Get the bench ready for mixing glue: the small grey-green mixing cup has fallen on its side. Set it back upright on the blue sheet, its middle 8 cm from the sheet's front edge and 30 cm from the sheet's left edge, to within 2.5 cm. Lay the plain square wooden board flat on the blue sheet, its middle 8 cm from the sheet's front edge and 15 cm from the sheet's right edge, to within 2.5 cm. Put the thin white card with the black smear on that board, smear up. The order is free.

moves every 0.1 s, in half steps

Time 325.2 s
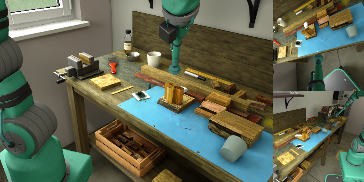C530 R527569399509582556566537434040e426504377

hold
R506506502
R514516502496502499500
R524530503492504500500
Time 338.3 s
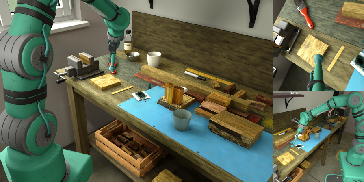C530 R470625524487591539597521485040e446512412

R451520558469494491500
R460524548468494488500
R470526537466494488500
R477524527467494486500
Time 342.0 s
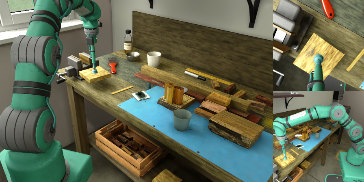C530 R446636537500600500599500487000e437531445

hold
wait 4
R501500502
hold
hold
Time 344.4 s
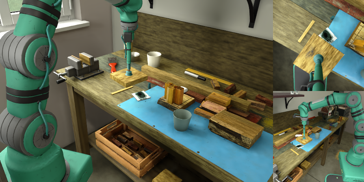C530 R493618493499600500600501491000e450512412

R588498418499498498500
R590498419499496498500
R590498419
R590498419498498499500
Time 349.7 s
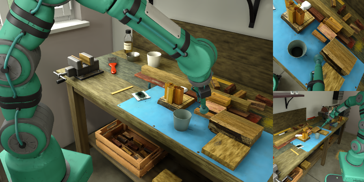C530 R563624432529584546593464508040e458511381

R454496561531488487500
R447498570533486489500
R438498581536484490500
R433496588531482493500
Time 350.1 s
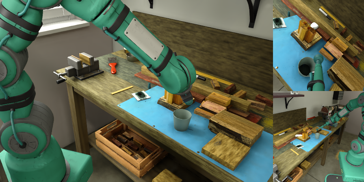C530 R550624449530565569588452507040e454513381

R431496590522482496500
R430498592510482503500
R429500589496480507500
R433500584483480509500e489496522
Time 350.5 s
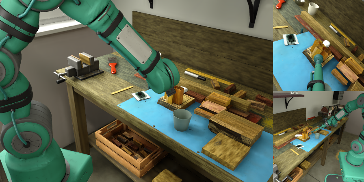C530 R535623469520560577587452515040e452514384

R439500576474484511500e491494524
R447498570472486508500
R452502563471488506500
R455508557469488507500
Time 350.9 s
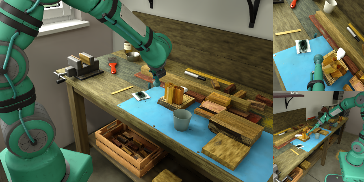C530 R522624485508576564587463533040e451511390

R458512556469490505500
R458522554468490503500
R457526552466488502500
R464530543464488502500
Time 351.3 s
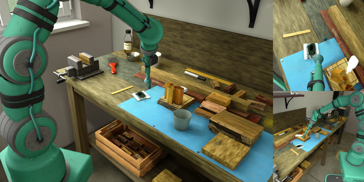C530 R513628497501590543584476549040e455512403

R472534536460488500500
R479534527459488498500
R483532520457488497500
R488524513463490497500
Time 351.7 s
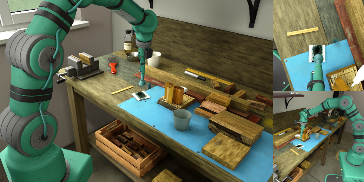C530 R508636504499599513579493561040e460520421

R493516508474492496500
R497506503486496498500
R498502499
hold
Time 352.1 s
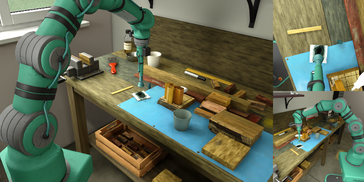C530 R507638506500600500577500564040e461525429

hold
hold
hold
R498512499500500500460
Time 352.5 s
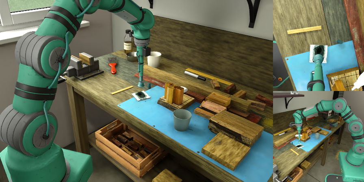C530 R507639505500600500577500564040e461525429

R498528499
R498544499
R501550498
R501544498
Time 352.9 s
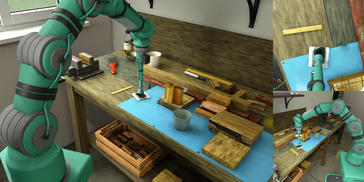C530 R507649505500600499577500564000e463528431

R501532498
R498520499
R498510499
hold
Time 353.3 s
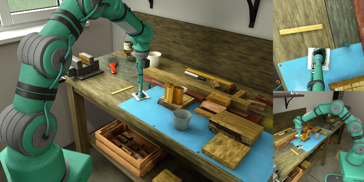C530 R506652505500600500577500564000e463530433

hold
R502492501
R502482501
R502466501
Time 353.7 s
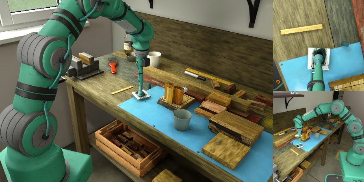C530 R507651505500600500577500564000e463529432

R500456500
R500454500
R500462500
R501478502
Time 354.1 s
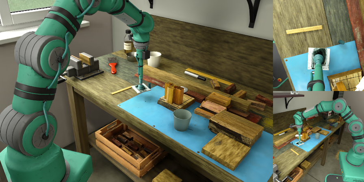C530 R506641505500600500577500564000e462526429

R501492502
hold
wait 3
R504502501
hold
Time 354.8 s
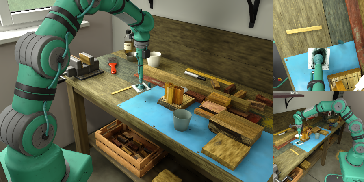C530 R507641505500600500577500564000e462526430

hold
hold
R502488499
R506472494
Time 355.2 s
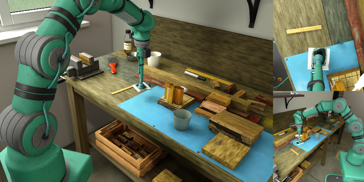C530 R507639505500600500577500564000e462526429

R512456487
R519446479
R531440461500498500500
R544442444
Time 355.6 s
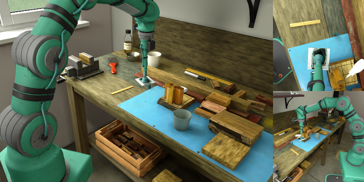C530 R512627498501600501576499565000e461521423

R557456430498496501500
R565474417498494501500
R571490411498492499500
R574496410498492499500
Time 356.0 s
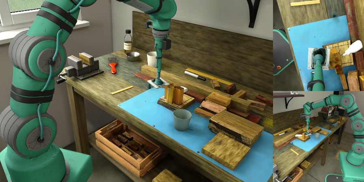C530 R527622479500600501573500568000e463517413

R572502409498492499500
R571500411498492499500
R571500411498492499500
R573500411498492499500
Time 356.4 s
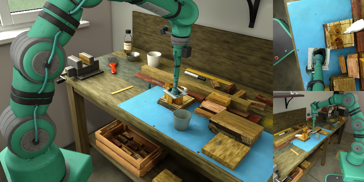C530 R542622459499600501569500573000e468516406

R571500411498492499500
R571500411498490499500
R572500409499490498500
R574500410499492498500
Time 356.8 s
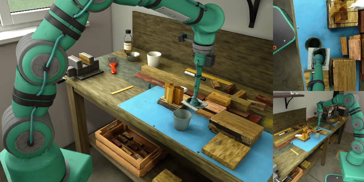C530 R558622439500600501563500577000e475517399

R573500411498492499500
R571504411498492499500
R570512413498492499500
R567526416498492499500
